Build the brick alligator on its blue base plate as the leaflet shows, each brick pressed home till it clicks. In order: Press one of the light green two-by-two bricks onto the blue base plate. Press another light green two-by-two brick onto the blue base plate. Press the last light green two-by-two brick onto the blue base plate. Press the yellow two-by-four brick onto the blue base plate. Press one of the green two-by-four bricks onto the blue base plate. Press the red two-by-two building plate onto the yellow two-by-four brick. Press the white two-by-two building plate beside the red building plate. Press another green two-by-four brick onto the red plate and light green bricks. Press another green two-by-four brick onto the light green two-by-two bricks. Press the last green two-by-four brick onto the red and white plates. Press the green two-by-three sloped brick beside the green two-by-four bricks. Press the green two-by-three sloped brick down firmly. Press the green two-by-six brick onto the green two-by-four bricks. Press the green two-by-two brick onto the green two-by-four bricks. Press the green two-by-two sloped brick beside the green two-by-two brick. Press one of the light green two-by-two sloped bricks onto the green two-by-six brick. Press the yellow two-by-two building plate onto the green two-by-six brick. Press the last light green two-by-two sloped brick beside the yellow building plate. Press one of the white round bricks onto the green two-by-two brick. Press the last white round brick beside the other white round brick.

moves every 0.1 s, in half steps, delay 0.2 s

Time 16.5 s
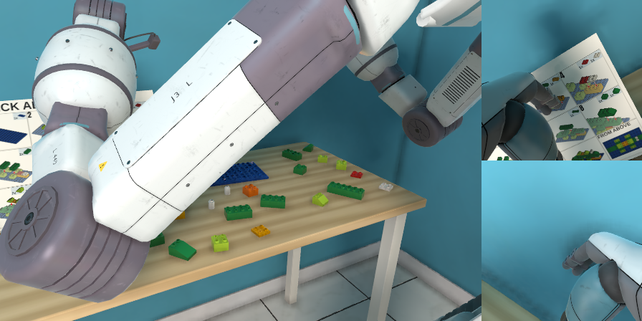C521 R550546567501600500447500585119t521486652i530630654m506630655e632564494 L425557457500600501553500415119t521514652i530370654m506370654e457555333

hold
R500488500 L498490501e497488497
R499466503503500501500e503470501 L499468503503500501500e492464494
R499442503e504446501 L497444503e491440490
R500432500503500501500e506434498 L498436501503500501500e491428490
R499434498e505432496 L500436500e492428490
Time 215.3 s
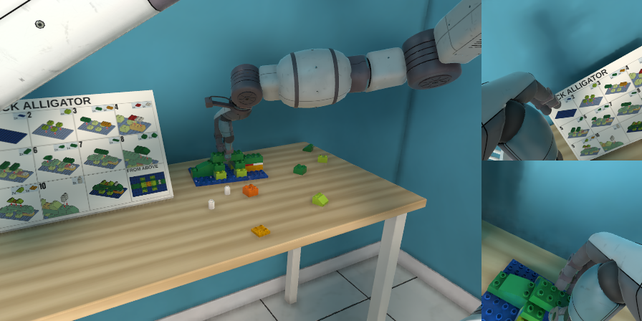C521 R490595511500600503470497595026t521535653i530581654m505581654e612522473 L397515419500600501553501415119t521514652i530370654m506370654e429518299

R501504502
R501510502
R500518500
R500528500
R500538500
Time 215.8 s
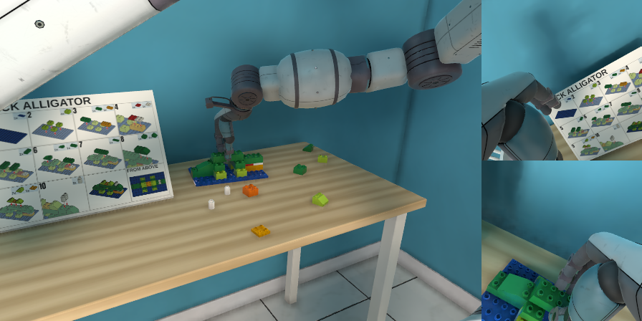C521 R490596511499600503470497595026t521535653i530580654m505581654e612522473 L397515419500600501553501415119t521514652i530370654m506370654e429518299

R502538499499500498500
hold
hold
hold
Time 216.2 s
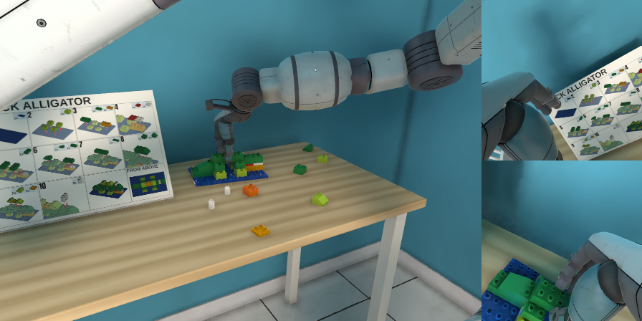C521 R490597511499600503470497595025t521535653i530580654m505581654e612523472 L397515418500600501553501415119t521514652i530370654m506370654e430518299

R502516499t502522494i500486496m501493498
R502502499500500500500t501507498i500495499m500498499e504496505
R500502500t500499500i500499500m500499500
R500502500i499500500m499500500
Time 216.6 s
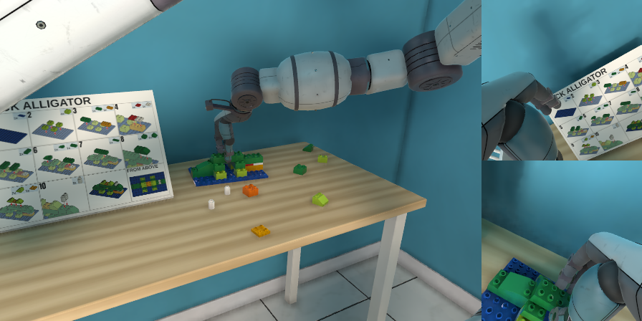C521 R490597511499600503470497595026t521535653i530580654m506581654e612523472 L397515418500600501553500415119t521514652i530370654m506370654e430518298

R500500500t500499500i500501500m500501500
R499498498
R499496498t500498500i500503500m500503500
R500490500t500494500i500507500m500507500
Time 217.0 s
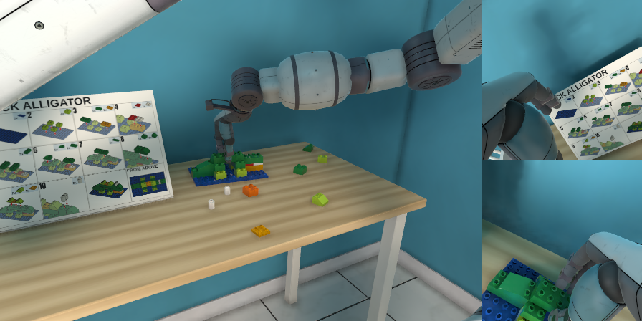C521 R490597511499600503470497595030t521532653i530582654m505582654e612523473 L397515419500600501553501415119t521514652i530370654m506370654e429518299

R506472500500498500500t500492500i500510500m500509500
R519456500500492500500i500507500
R556460503500482500500
R593480507500472500500e616464519
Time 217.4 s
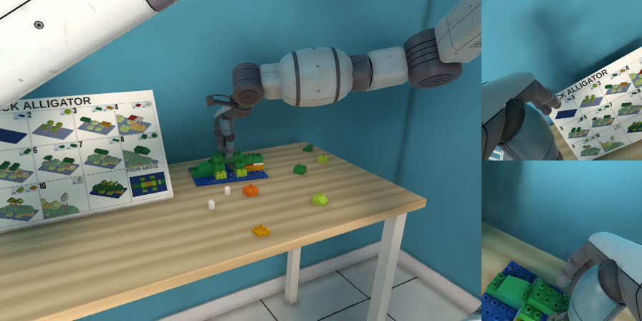C521 R491593511499600504469496595045t521526653i530591654m505590654e613522474 L397515419500600501553501415119t521514652i530370654m506370654e429518299

R616498508498464501500e639458513
R621502511498462501500e640454505
R621508509498462501500e637452495
R620512507498462501500e630450491
